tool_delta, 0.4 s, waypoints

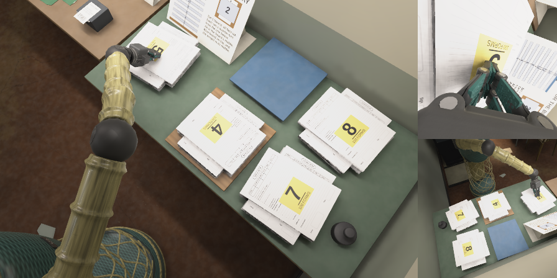R -313 1070 813, 40 71 58, 41 -71 58, 0. Base. Camera 1160, -6 93 35, 100 7 0

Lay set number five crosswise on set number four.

R499475481500500500500 B500500500
